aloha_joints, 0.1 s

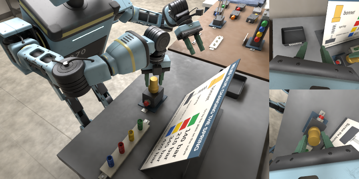R joints 120 2 -84 80 -88 97 -62, 488 58 116, -1 0 -100, 64 77 -1, 47. L joints 71 54 -20 125 -122 83 27, 551 287 189, 72 -24 -65, -32 -95 0, 44. Torso joints 391. Base. Camera 837 -422 646, -50 52 -69, 74 67 -4
[1.236, 0.946, -0.351, 2.185, -2.137, 1.453, 0.464, 0.40, 2.099, 0.035, -1.462, 1.398, -1.538, 1.690, -1.082, 0.42, 0.391, 0.000, 0.000, 0.000]

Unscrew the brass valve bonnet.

[1.236, 0.946, -0.351, 2.185, -2.136, 1.453, 0.464, 0.40, 2.102, 0.033, -1.466, 1.393, -1.532, 1.691, -0.627, 0.42, 0.391, 0.000, 0.000, 0.000]
